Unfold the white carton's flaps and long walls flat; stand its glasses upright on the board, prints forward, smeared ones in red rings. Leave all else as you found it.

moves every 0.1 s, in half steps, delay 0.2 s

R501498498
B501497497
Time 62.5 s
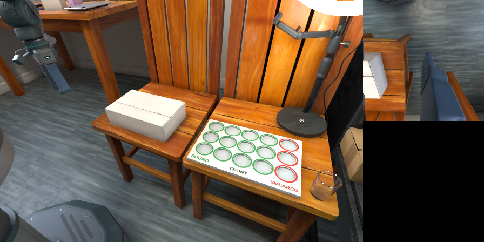C538 R371584415500600500427500569090e371427394

B504488491
B508476482
B511464473
B514454465
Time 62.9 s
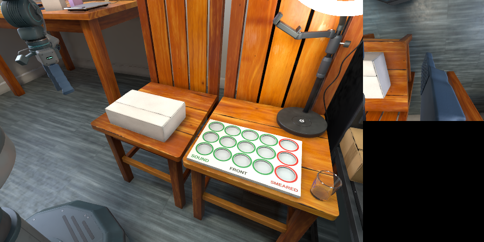C538 R376584413500600500429500570090e374427393

R499496497 B516446459
B517441455
B518438453
B518437452
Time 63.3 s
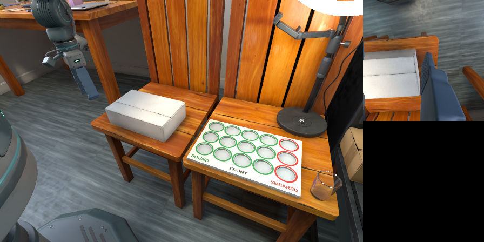C538 R407584402500600500437500577090e401427383

B518439453
B516444457
B514451463
B512460470
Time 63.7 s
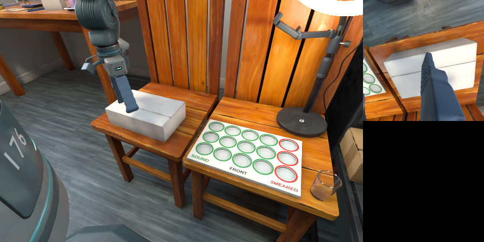C538 R446584382500600500448500585090e437427364

B509471478
B506483487
hold
hold
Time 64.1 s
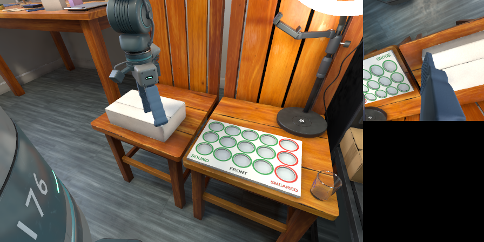C538 R467584368500600500455500589090e459427349

hold
hold
hold
hold
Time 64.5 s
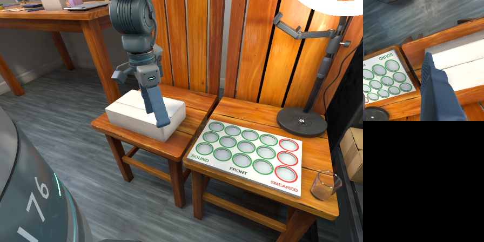C538 R468584368500600500455500589090e461427348

R498496499
Re500502496
Re498502493
Re497504490
R500494500e496502488
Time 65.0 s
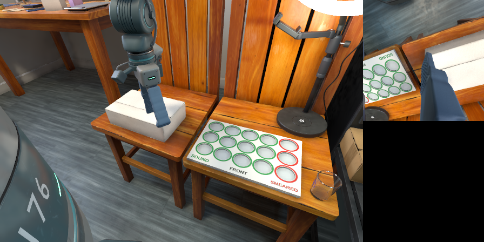C538 R468584368500600500455500589090e461427348

Re497506486
Re496504483
Re496506483
Re496508483
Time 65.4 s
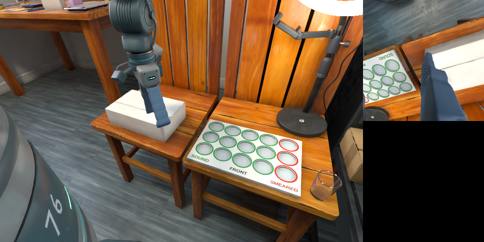C538 R467584368500600500455500589090e460427345

Re496508483
Re496508483
Re496510483
R501498498e496510483
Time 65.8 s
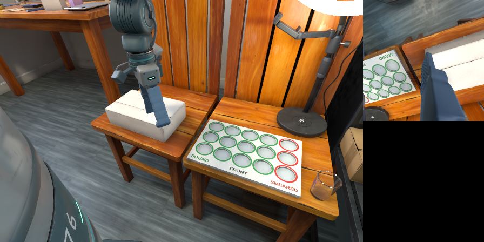C538 R468584368500600500455500589090e459428341

Re496508488
Re498508493
R498498499
hold
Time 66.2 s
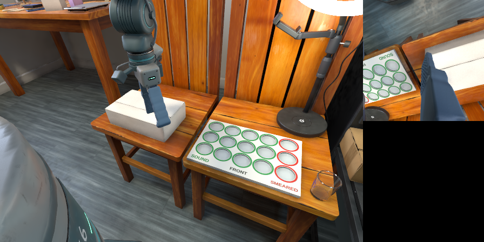C538 R468584368500600500455500589090e458430338

hold
R501500498
hold
hold
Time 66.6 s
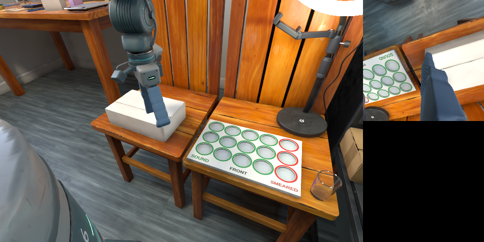C538 R467584368500600500455500589090e457430337

R509504538500478500471
R520510578500454500460
R527516604500440500460
R527516609500436500460
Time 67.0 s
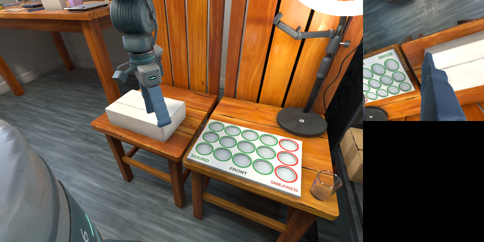C538 R468584370500600500450500587089e458431338

R525514597502442501460
R520510576502454501465
R512504541503476499500
R503498514503492499500
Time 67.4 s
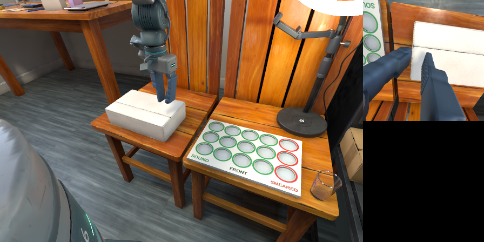C538 R473588390500600499421500561022e459443345

hold
hold
hold
hold
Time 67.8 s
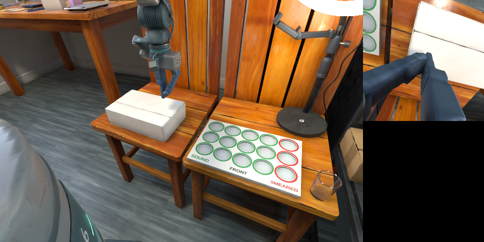C538 R475589398500600500412500547000e459446346

hold
R500496496
hold
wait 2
R515516529
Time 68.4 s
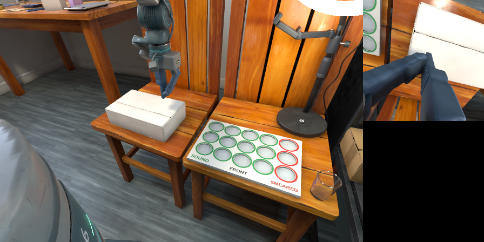C538 R475589398500600500412500548000e459446346

R531536561
R540550575
R537548572
R523544547
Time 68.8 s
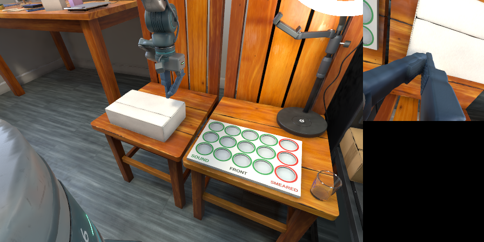C538 R480594406500600500412500548000e461453349

R509536521
R501518503
R501504503
R510504514
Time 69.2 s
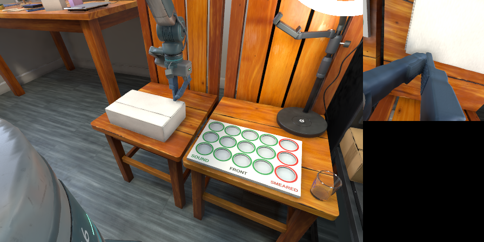C538 R484603415500600500412500548000e463469353

R518504532
R522510538
R522516538
R521524536505500498500
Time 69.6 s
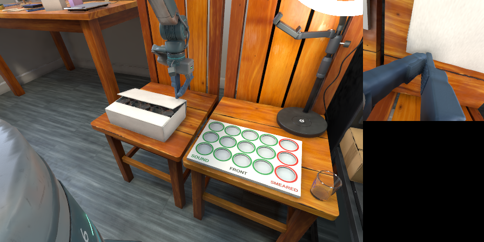C538 R487603420500600500412500548000e464473353

R520528533
R517534530506498496500
R514536526506498496500
R514516525
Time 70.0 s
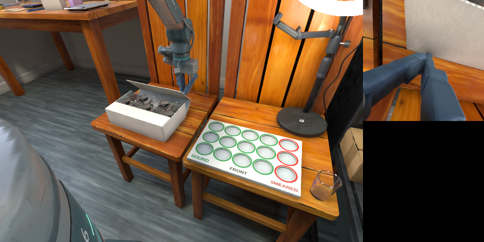C538 R491607428501600502412500548000e465485354

R512486524
R510438514
R500402500
R495380490
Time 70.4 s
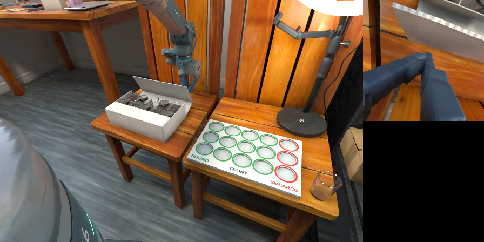C538 R494609434502600504412500547000e465497353

R489390479
R479426458503500499500
R468462439
R462486430503500499500
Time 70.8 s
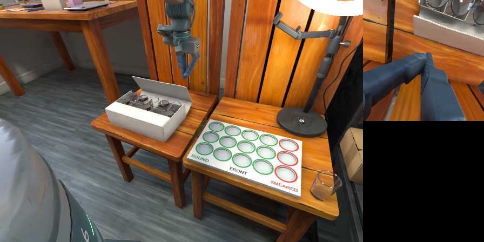C538 R493586431503600505412500547000e465473353

R467494440503500499500
R480498463
hold
hold
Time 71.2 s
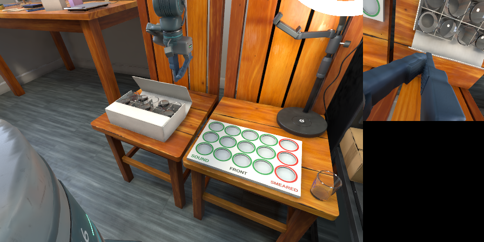C538 R487584419504600508412500547000e462454349

hold
R489516479503502497500
R481538465506502496500
R493558489511500493500
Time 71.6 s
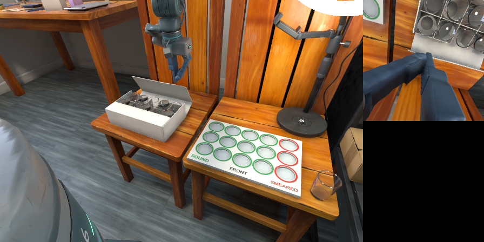C538 R486584418504600508412500547000e462453348

R517568528516500491500
R536558563519500490500
R547538586519500490500
R549538591521500491500
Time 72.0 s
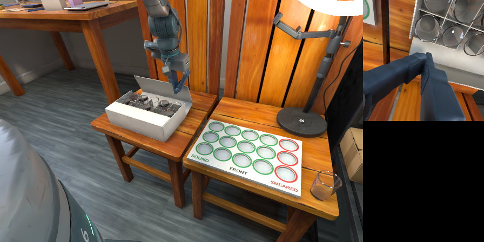C538 R486598419509598516412500548000e461458350

R546554582521500489500
R537564565519500490500
R529564554514500490500
R521554540510500495500
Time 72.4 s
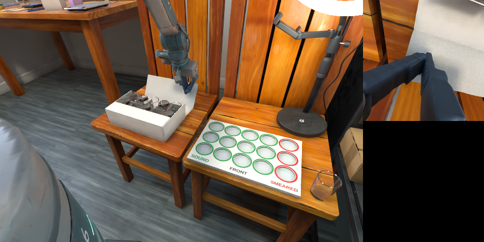C538 R496608437516594529412500548000e464477354

R517538530
R511518517
R502504505503500499500
hold
